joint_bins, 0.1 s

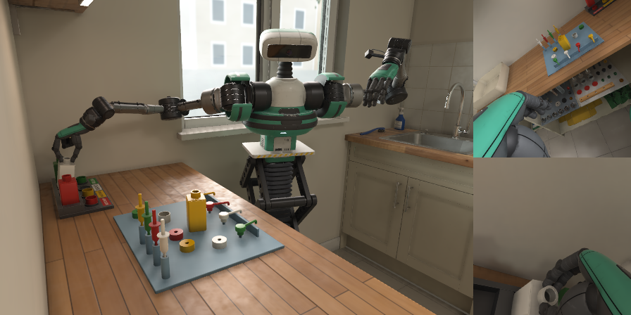R joints 113 131 -97 90 38 -70 55, 100 -835 143, -5 -17 -98, -4 -98 18, 18, tips 15 29 124, 24 62 126, 6 62 125, -10 43 56, -22 42 51. L joints 114 91 -71 129 127 -84 -15, 298 236 337, 0 0 -100, -46 89 0, 96, tips 15 12 123, 21 -106 124, 4 -106 125, -13 -107 122, -28 -104 102. Torso joints 300. Base. Camera 1295 -510 438, -94 23 -26, 23 97 0

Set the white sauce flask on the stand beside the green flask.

129 123 130 116 138 128 120 9 128 128 128 128 128 128 128 128 128 128 128 128 128 128 128 128 128 128 128 128 128 128 255 128 128 128 128 128 128 128 128 128 128 128 128 128 128 128 128 128 128 128
